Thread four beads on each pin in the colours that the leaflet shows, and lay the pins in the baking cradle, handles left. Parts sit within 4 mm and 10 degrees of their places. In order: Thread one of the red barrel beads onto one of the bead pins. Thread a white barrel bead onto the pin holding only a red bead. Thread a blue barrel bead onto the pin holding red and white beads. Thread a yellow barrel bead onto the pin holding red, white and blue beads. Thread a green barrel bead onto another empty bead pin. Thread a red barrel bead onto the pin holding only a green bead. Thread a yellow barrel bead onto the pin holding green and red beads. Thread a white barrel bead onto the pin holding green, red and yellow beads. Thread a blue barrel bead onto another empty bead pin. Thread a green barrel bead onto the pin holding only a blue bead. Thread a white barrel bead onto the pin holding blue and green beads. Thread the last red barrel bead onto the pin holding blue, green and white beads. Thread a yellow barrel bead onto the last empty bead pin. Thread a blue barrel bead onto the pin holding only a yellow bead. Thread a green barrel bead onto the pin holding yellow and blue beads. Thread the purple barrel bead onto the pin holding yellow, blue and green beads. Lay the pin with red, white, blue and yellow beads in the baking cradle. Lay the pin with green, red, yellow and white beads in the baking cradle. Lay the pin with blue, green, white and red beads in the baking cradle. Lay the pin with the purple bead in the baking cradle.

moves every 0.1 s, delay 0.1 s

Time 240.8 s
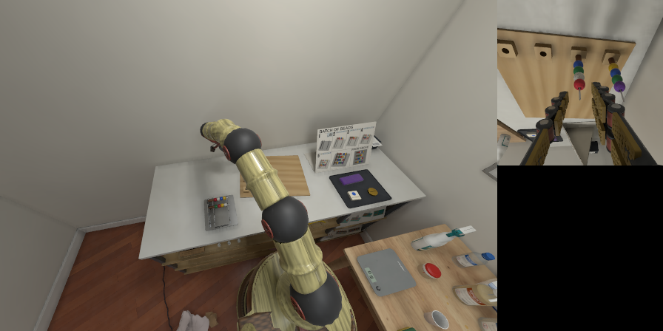C551 R491693428556582512480500598036e499585339 E489551

R511510501
R507506501
hold
hold
R501498499500500500480
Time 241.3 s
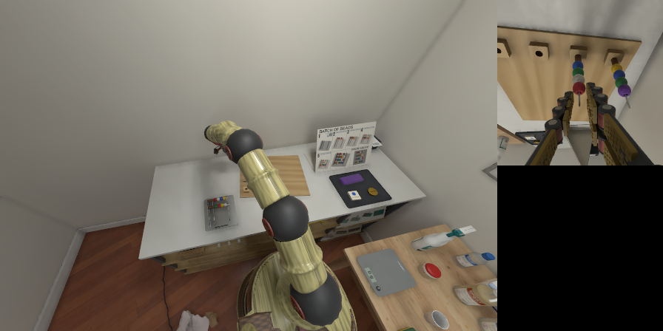C551 R494698429556582511480500598020e500587341 E489551

hold
hold
hold
R501498498
hold
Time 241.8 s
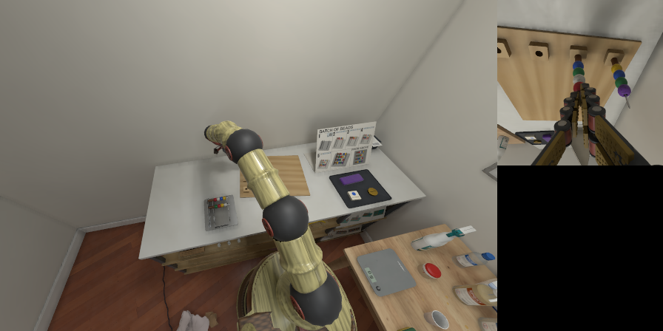C551 R494698429556582511480500598002e500587341 E489551

hold
hold
R501496499
R501486499
R501475499
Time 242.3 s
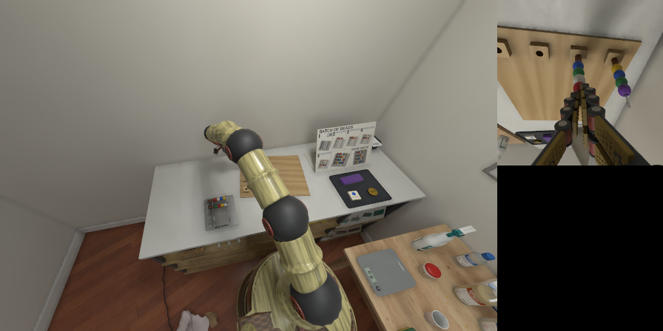C551 R494697428556582511480500598001e500586340 E489551

R502465499
R502461499
R502455499
R501451499500500501500
R501447499499500506500
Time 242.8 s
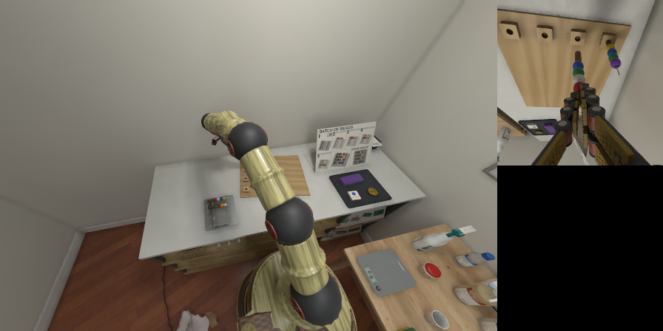C551 R494677428556582512480500598001e503577336 E489551

R501447497497500512500
R500455487496500515500
R498467476496501516500
R493482463496500516500
R490494454496500516500
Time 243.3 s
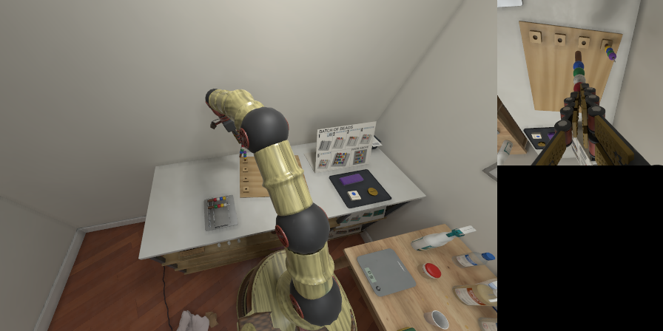C551 R493655422535593508480500598001e512561327 E489551

R490501450496500516500
R490501450496500516500
R491502450496501516500
R491502450496501517500
R491502450496500517500
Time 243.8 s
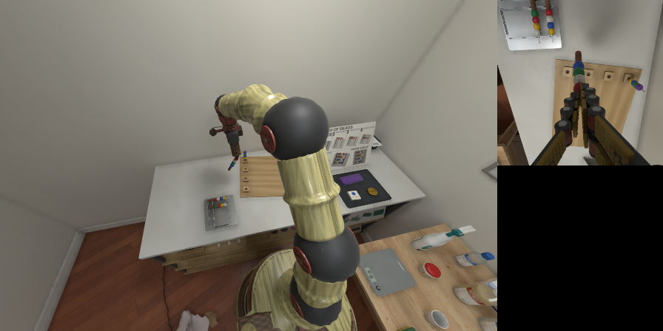C551 R487656396507600502480499598001e523545309 E489551

R491502450496500516500
R491507451496500516500
R492514454495500516500
R493524460495500516500
R495534467496500516500
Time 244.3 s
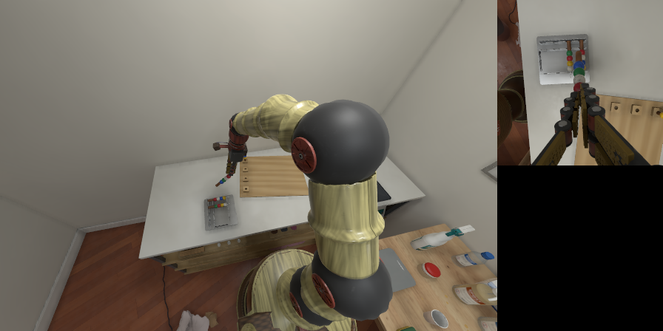C551 R481661371477597496480500598001e532537293 E489551

R497541474496500516500
R499545479496500516500
R500547482497500516500
R500548483497500517500
R500548484497500517500
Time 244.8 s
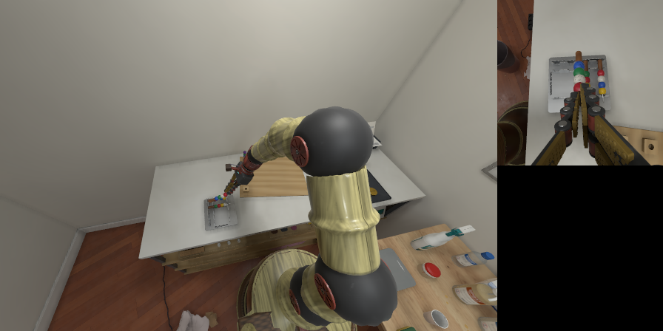C551 R479684359450586489480501598001e534543299 E489551

R501549486497500516500
R502550489497501516500
R502549492498501516500
R503540495498500516500
R504529497498500515500
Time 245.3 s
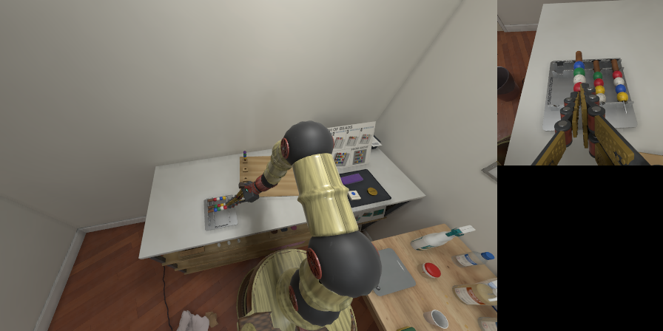C551 R478710353427566484479500598001e536565320 E489551

R503515498499501509500
hold
hold
hold
hold
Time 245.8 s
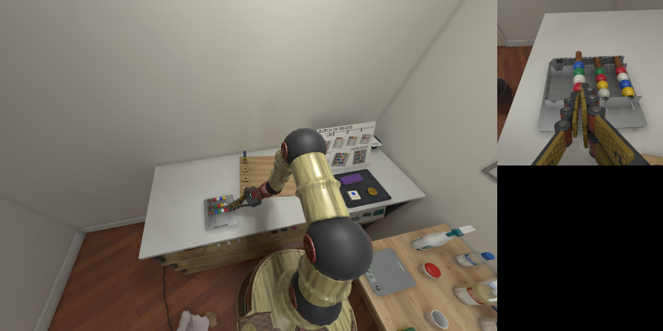C551 R479716352420558484480499598001e539576329 E489551

R501505499499500501500
R500510498499500502500
R500512498
R500510500
R501505499
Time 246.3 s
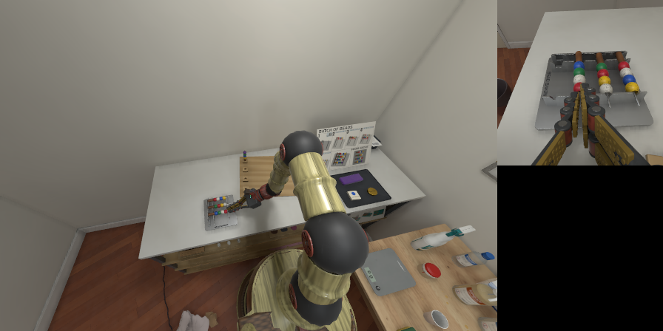C551 R478720352419556483480500598001e538581332 E489551

R501501498
hold
hold
R500500498500499500510
R500500498500499500508
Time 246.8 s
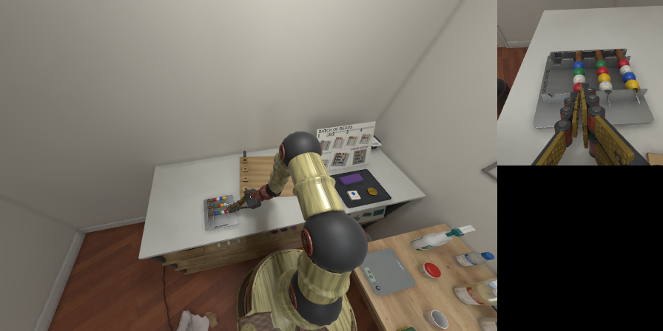C551 R478721352419556484480500598001e538582333 E489551

hold
hold
hold
hold
R499500499
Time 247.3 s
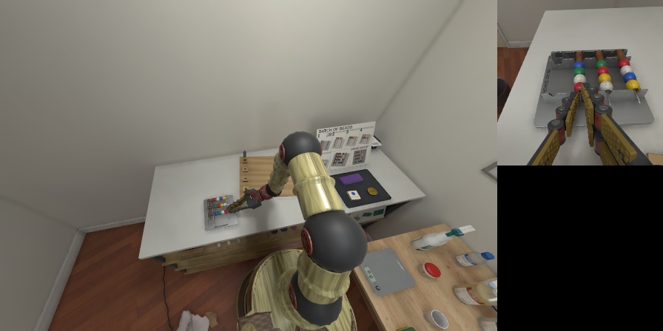C551 R478721352419556483480500598012e538582333 E489551

hold
hold
hold
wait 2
R500498499
R505489500
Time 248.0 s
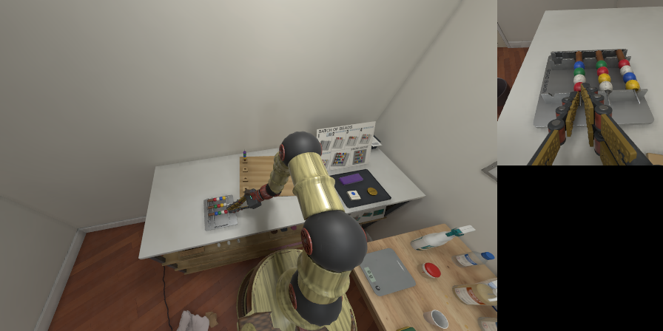C551 R478721352419556483480500598012e538582333 E489551

R510479502500500498522
R512473511502499492500
R510472521505498486500
R506474531506498482500
R502478538506497481500
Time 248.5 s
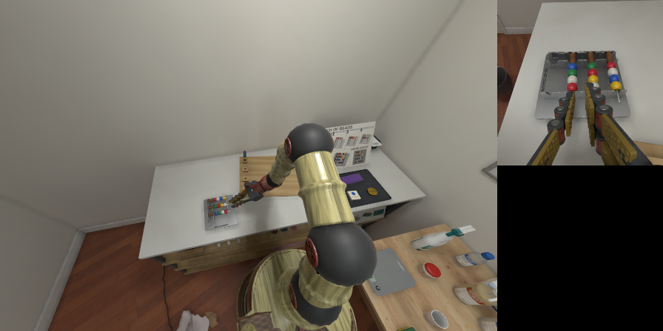C551 R483710359428568485478498598018e539570326 E489551

R501480542506497481500
R501480543507497482500
R501479542507498482500
R501479541507498481500
R501479542507498481500
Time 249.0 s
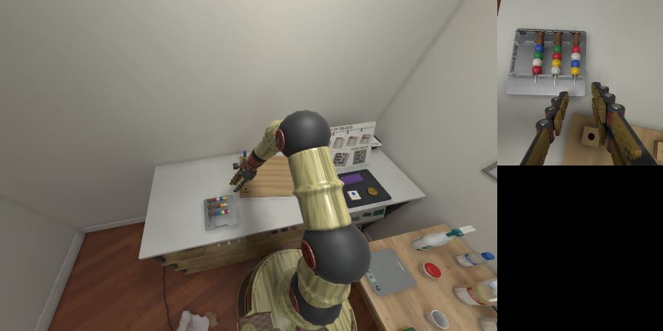C551 R484700381456589491472496596036e532559321 E489551

R501481543507497481500
R502483544507497482500
R502485544507498482500
R501487544507498481500
R501489545507498481500
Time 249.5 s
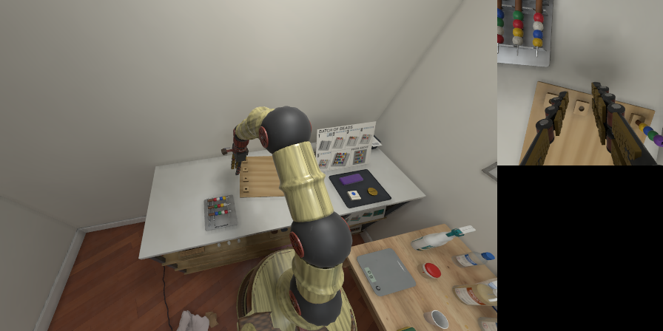C551 R484692405488599501466495594036e523559324 E489551

R501490545507498481500
R502490545507497481500
R502490545508497481500
R503492545508497481500
R506497544508498481500
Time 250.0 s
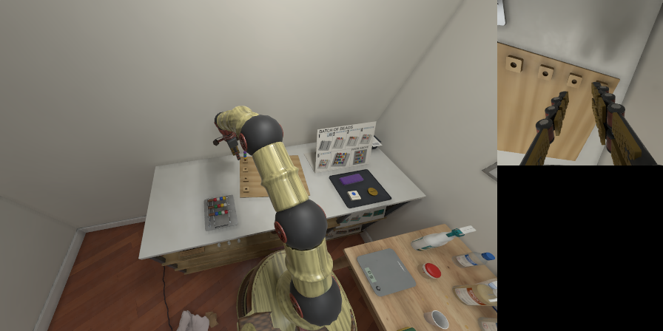C551 R485688429522597512460497592036e512570334 E489551

R509504541508498482500
R512510530507497482500
R512512517507497482500
R508507506506498488500
hold
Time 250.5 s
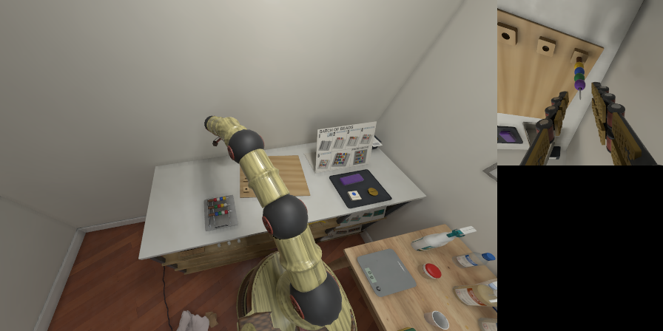C551 R490692445550583524456501590036e502589342 E489551

hold
hold
hold
hold
R506507501500500500484
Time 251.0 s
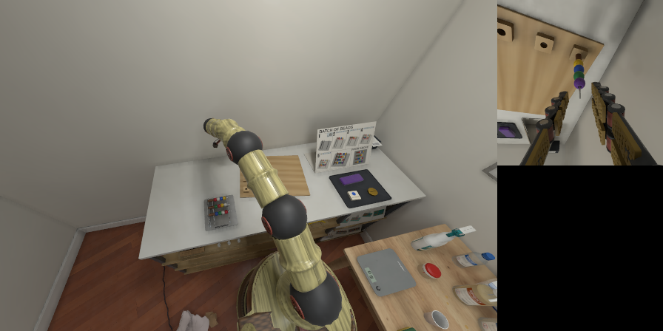C551 R490692446551582526455500589036e501590343 E489551

R511513503
R512513504
R508507503
R504503500
hold
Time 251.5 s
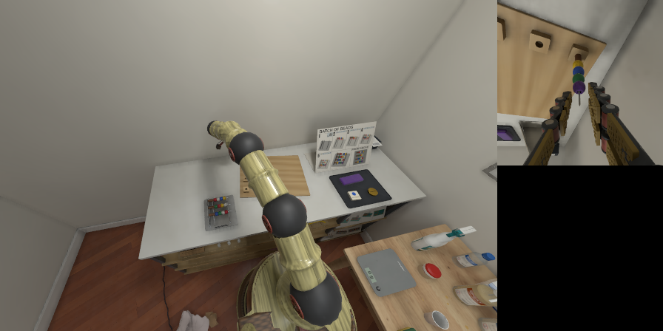C551 R494698447551582526455500589022e502593345 E489551

hold
R501499499500500500480
hold
hold
hold
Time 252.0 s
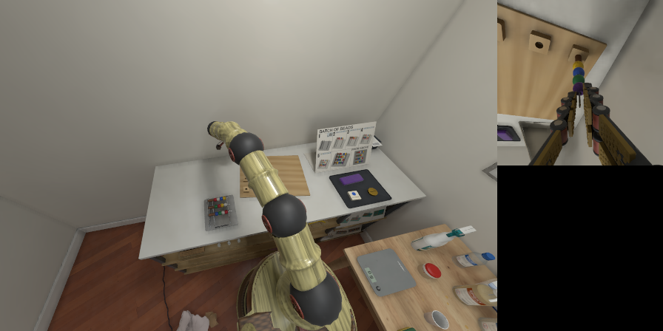C551 R494698448552582526455500589006e502594345 E489551

hold
hold
hold
hold
R501491498
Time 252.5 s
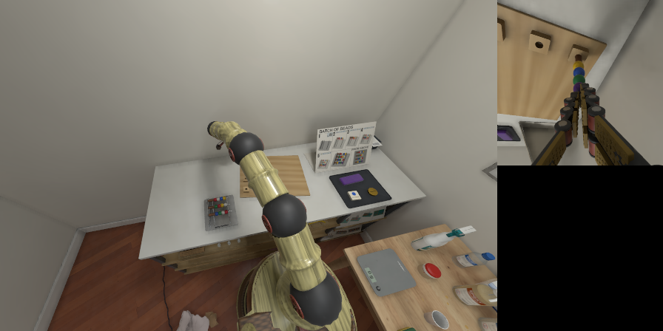C551 R494698447552582526455500589001e502594345 E489551

R501480498
R499474493499500504500
R495475483496501512500
R489482470494502517500
R483492458493503518500
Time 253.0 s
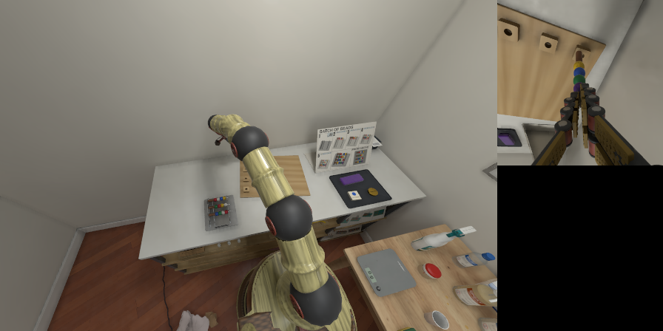C551 R492689443543588523456498590001e505585341 E489551

R481499450493503518500
R480501448493503519500
R484501447492503519500
R490502447492503519500
R495502446492503519500
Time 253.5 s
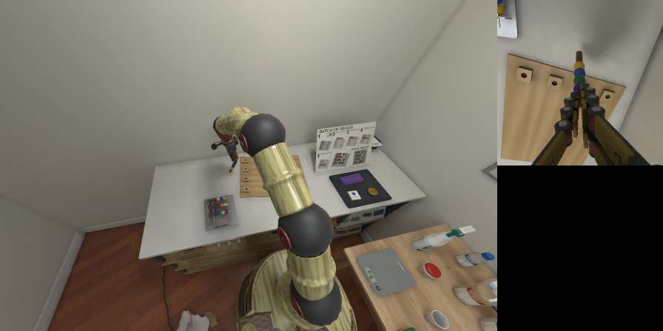C551 R482689416512599510462495592001e512566329 E489551

R500502445493502519500
R504502444493502519500
R506503444492502519500
R506504445492502518500
R505506446493503518500
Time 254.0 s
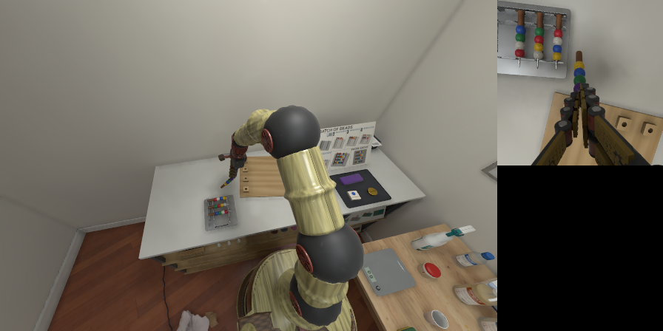C551 R482691387478598499468494594001e524553316 E489551

R504509446493503519500
R503513447493502519500
R501518448493502519500
R499523450493502518500e510517512
R498529453493502518500
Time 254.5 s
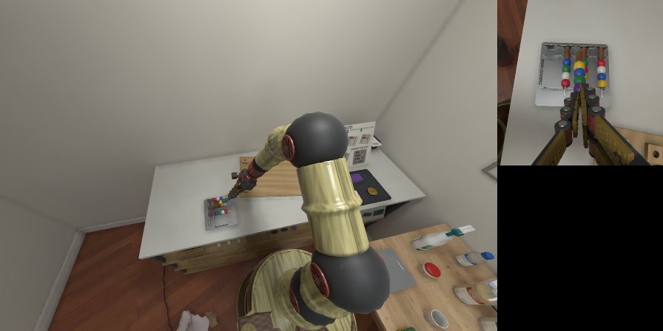C551 R482698359447584490474496597001e533552309 E489551

R497534457493502519500
R499533466493502519500
R502529480494503519500
R503520490495502515500
R502509496
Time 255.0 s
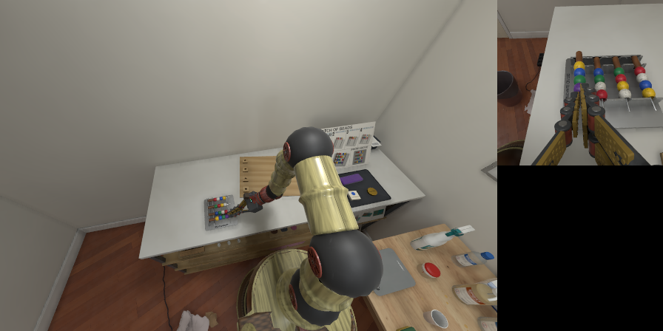C551 R481715342422560483479500598001e538570323 E489551

hold
hold
hold
hold
R500504499500500501500
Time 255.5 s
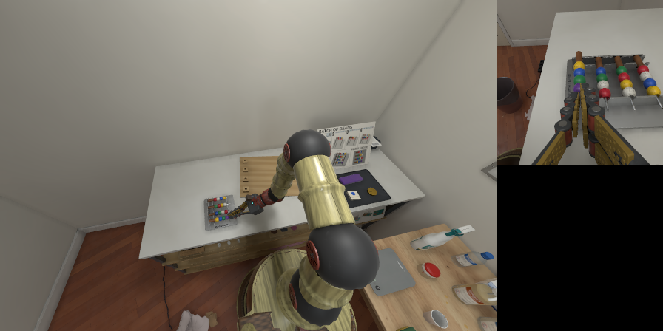C551 R481716342420558483479500598001e540575326 E489551

R498509499
R499512499500500501500
R500510499
R501505499
R501502499500501500500
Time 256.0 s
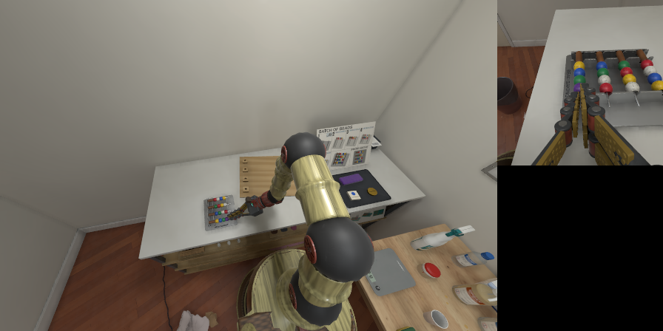C551 R480721342419556482479500598001e539580329 E489551

hold
hold
R498499498
R498498498
R498499498
R498500499500500500510
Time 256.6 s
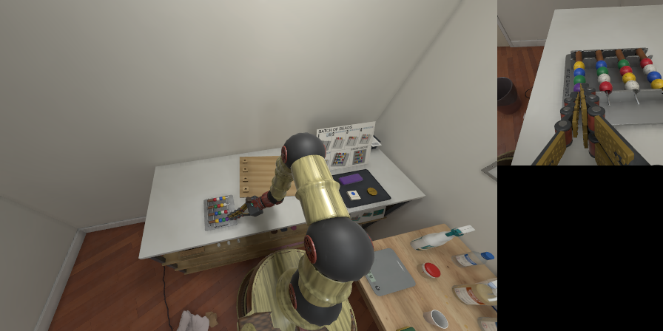C551 R480721342419557483480500598001e539580329 E489551

R499500499500500500508
hold
hold
hold
R498500498
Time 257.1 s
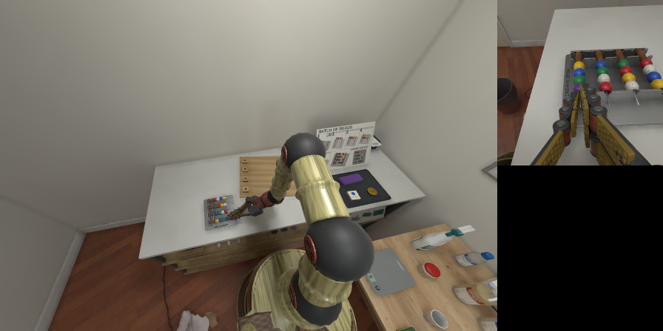C551 R480721342419557483480500598007e539580329 E489551

hold
hold
hold
hold
hold
hold
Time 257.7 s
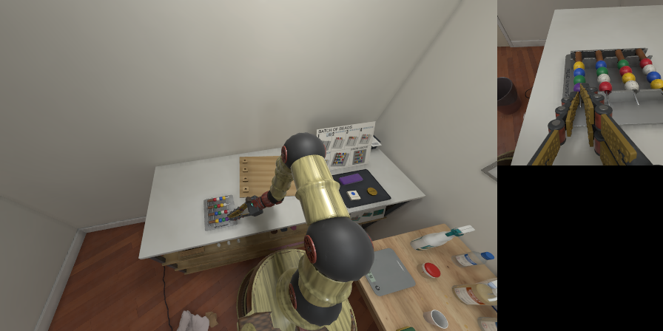C551 R480721342419557483480500598012e539580329 E489551

hold
R504490499
R510478500500500500540
R516467502500500500540
R521462502500499500540
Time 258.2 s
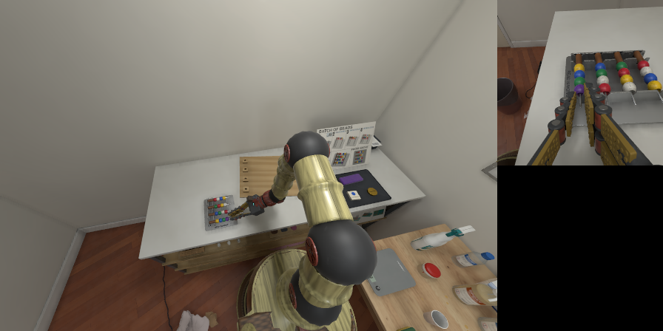C551 R483717342419557483480500598014e541576327 E489551

R524458504500499500540
R524458505500500500540
R521464504500500500540
R516472502499499500535
R509484501
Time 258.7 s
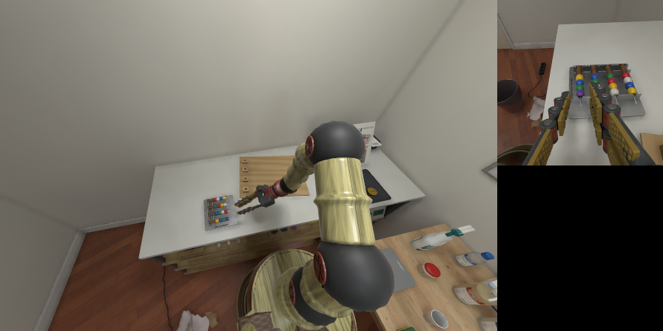C551 R494697345419557484480499598033e548561315 E489551

hold
R500498500
hold
hold
hold
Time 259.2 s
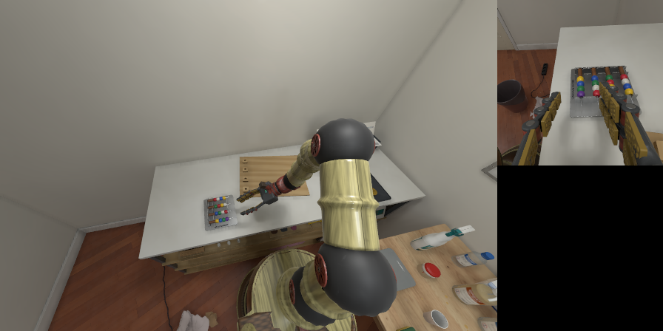C551 R496693345420557483479501598060e550558313 E489551

R501498499
R501498499
hold
R501498499
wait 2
R493512497500500500460
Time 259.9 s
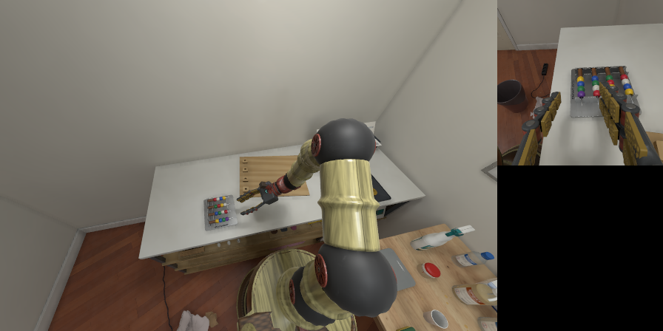C551 R496693345420557483479501598060e550558313 E489551

R485526496500500500460
R479538495500500500460
R477542494501501500500
R480537494
R485527495501501499460
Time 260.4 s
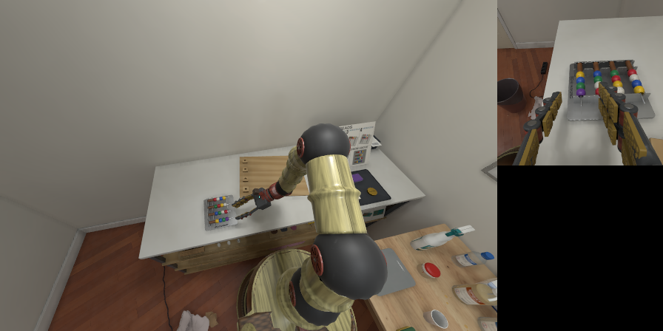C551 R488708343420557482479501598054e545569323 E489551

R493513496
R499503497
hold
hold
hold
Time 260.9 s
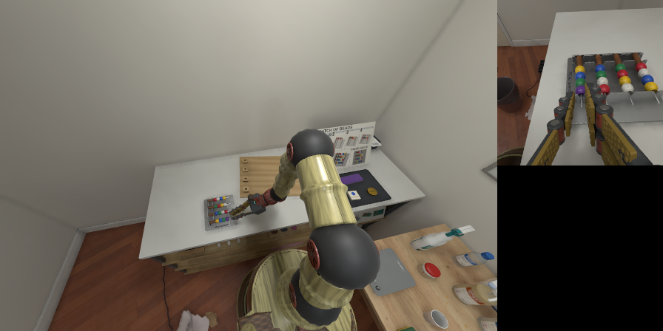C551 R484716342420558483480500598014e541574326 E489551

hold
hold
R498505499
R495511498
R495513498
R496510499
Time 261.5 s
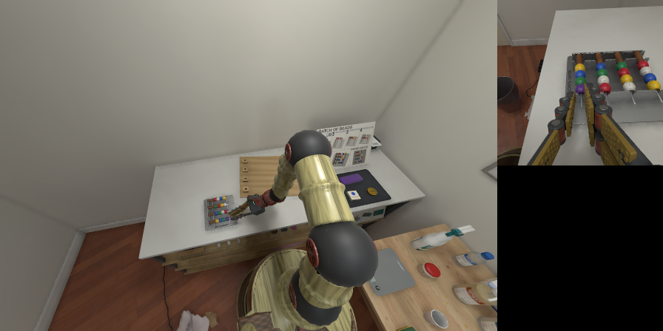C551 R482718342420558483480500598014e540577328 E489551

R499505498
hold
hold
R500499499500500500493
R500499499500500500486
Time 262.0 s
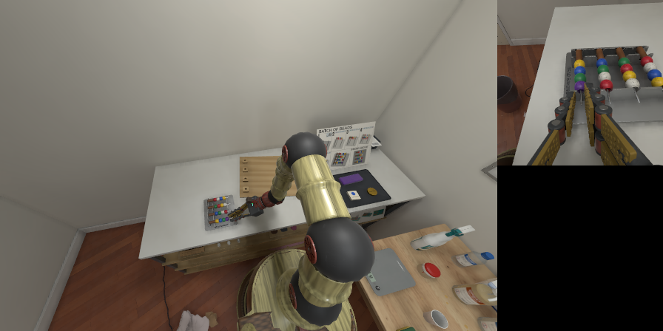C551 R481721342420558483480500598014e539579329 E489551

hold
hold
hold
hold
hold
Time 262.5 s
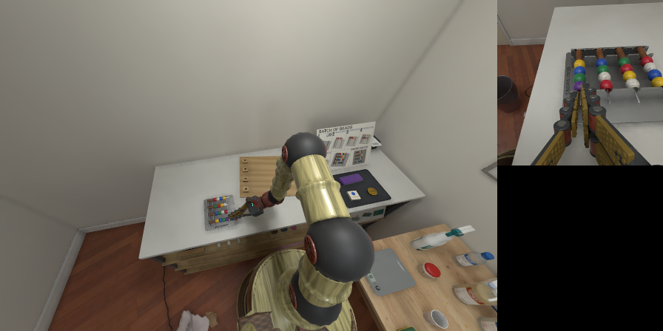C551 R481722342420558483480500598002e539579329 E489551

R501498499
hold
hold
hold
R500498499
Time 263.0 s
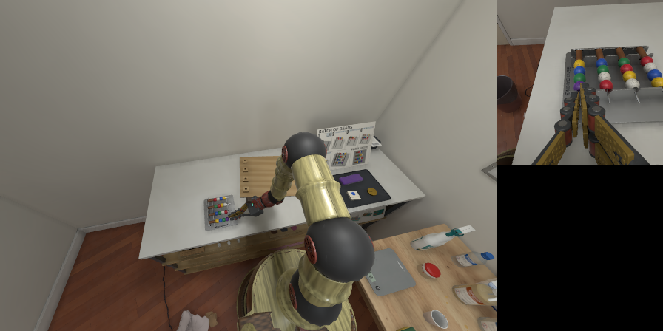C551 R481722342420558483480500598001e539579329 E489551

R500498499500500501510
R500498499500500501508
hold
hold
hold
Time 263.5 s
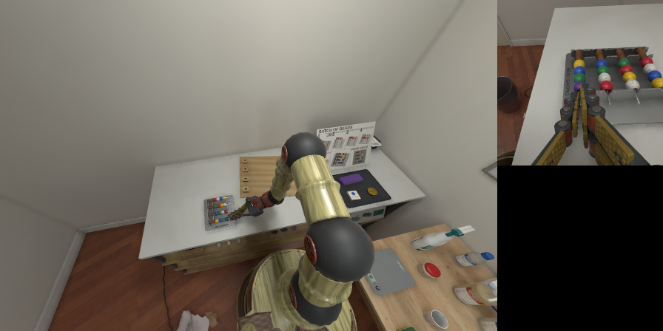C551 R481721341420557483480500598001e539580329 E489551

hold
hold
hold
hold
hold
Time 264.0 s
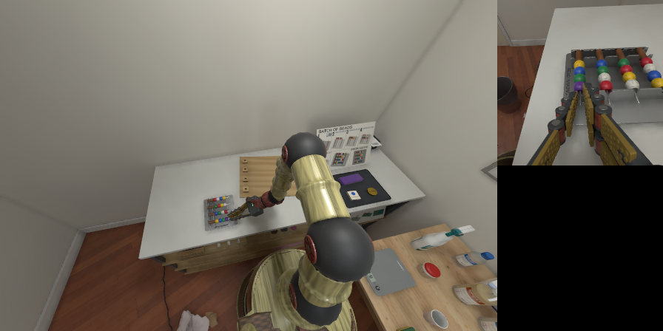C551 R481721342420557483480500598013e539580329 E489551

hold
hold
R505489500
R512477501500500500540
R518467502501500500540
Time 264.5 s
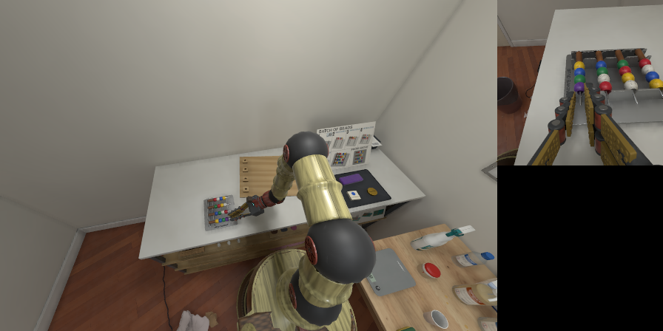C551 R482718342420557483480500598014e540578328 E489551

R522462502500500500540
R523458504500500500540
R523458504499499500540
R521464503499499500540
R516472502500499500537
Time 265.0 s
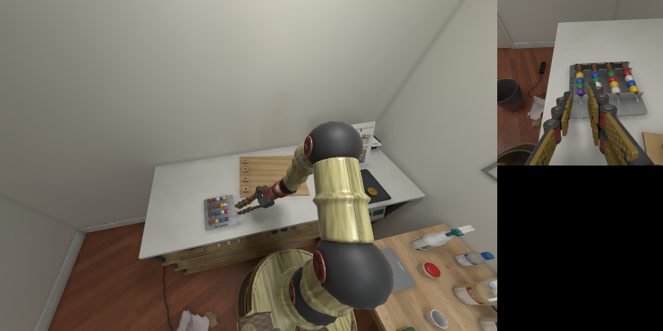C551 R493698344420558484480500598026e548562317 E489551

R509484501
R503493500
hold
hold
hold
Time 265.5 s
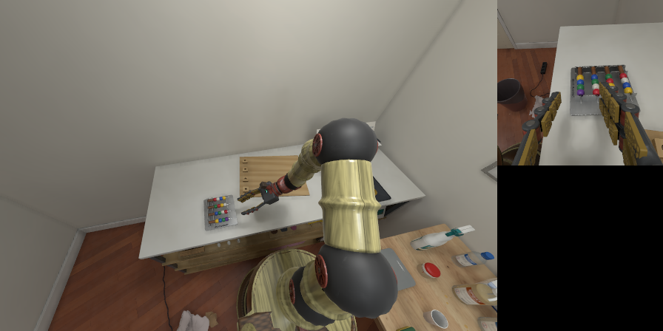C551 R497693345420558484480500598059e550557313 E489551

hold
hold
hold
hold
hold
